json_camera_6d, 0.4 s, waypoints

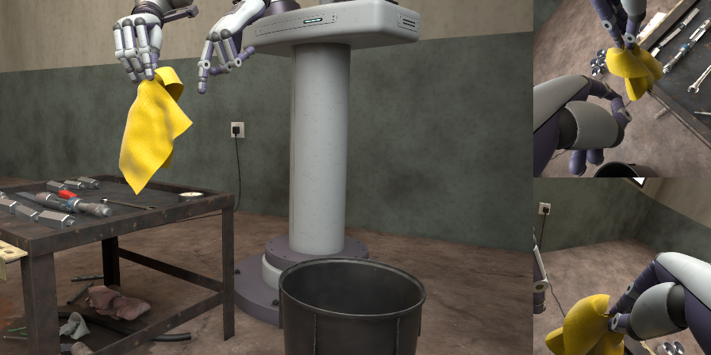R -219 -191 782, 16 98 -14, -21 -10 -97, 0, tips 18 45 138, 23 59 139, 6 46 134, -12 50 132. L -59 -184 817, 16 95 28, 73 -31 62, 0, tips 36 -86 104, 29 -124 133, 6 -28 83, -11 -25 77. Camera 211, 0 -99 -15
{"right": {"position": [-0.219, -0.191, 0.782], "rotation": [0.966, -0.182, -0.186, -0.207, -0.105, -0.973], "gripper": 0.000, "thumb": [0.018, 0.045, 0.138], "index": [0.023, 0.059, 0.139], "middle": [0.006, 0.046, 0.134], "ring": [-0.012, 0.050, 0.132]}, "left": {"position": [-0.059, -0.184, 0.817], "rotation": [-0.670, -0.110, 0.734, 0.725, -0.306, 0.617], "gripper": 0.000, "thumb": [0.036, -0.086, 0.104], "index": [0.029, -0.124, 0.133], "middle": [0.006, -0.028, 0.083], "ring": [-0.011, -0.025, 0.077]}}

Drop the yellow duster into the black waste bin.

{"right": {"position": [-0.106, -0.181, 0.746], "rotation": [0.973, -0.220, -0.073, -0.099, -0.112, -0.989], "gripper": 0.001, "thumb": [0.018, 0.066, 0.130], "index": [0.022, 0.043, 0.133], "middle": [0.005, 0.048, 0.135], "ring": [-0.012, 0.050, 0.132]}, "left": {"position": [0.058, -0.203, 0.734], "rotation": [-0.778, -0.079, 0.624, 0.620, -0.263, 0.739], "gripper": 0.000, "thumb": [0.036, -0.086, 0.105], "index": [0.030, -0.124, 0.132], "middle": [0.005, -0.028, 0.083], "ring": [-0.011, -0.024, 0.077]}}
